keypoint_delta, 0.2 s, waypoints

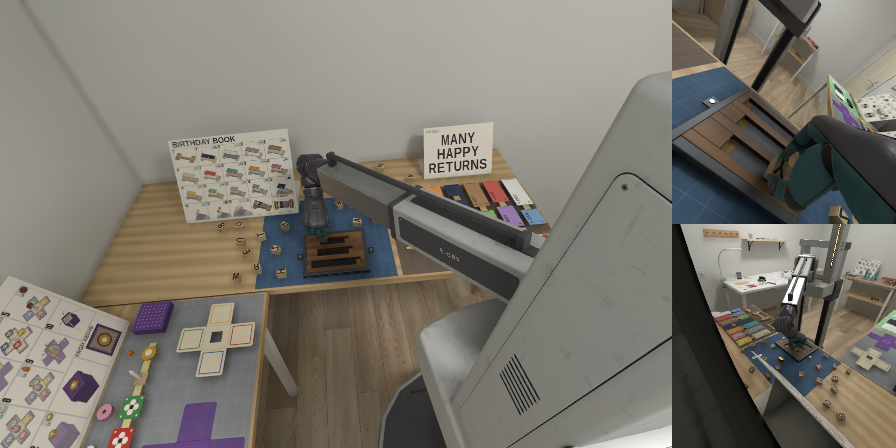R -107 800 716, 0 100 -1, 6 -1 -100, 7, tips 16 27 121, 15 65 122, 7 33 70, -8 29 64, -17 31 57. Base. Camera 848, -6 72 69, 100 8 0

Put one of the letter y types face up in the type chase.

R500505500501501493500501506t502515496i502485496m500500500r500500498l501500501 B500500500
